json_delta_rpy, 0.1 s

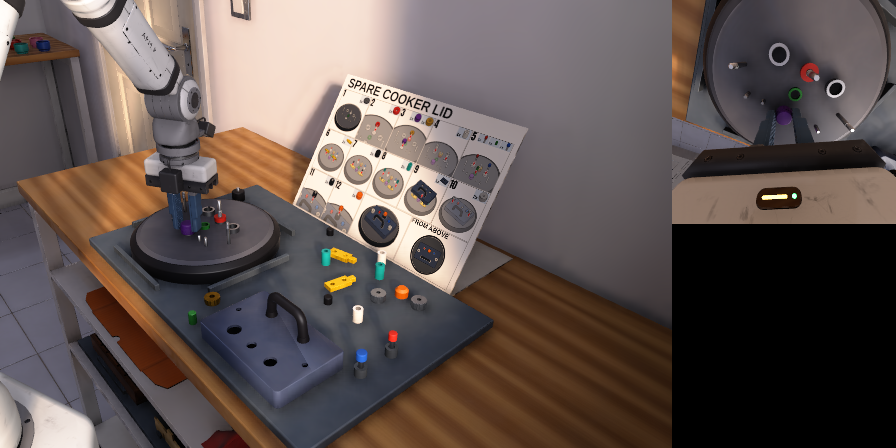R 552 95 72, 0 0 -100, 21 -98 0, 24. Base. Camera -113 -517 557, 79 38 -48, 45 -89 3

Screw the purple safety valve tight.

{"arm": {"position": {"x": 0.0, "y": 0.1, "z": 0.0}, "rotation": {"roll": -0.3, "pitch": 0.2, "yaw": -13.0}, "grip": 0.00}}
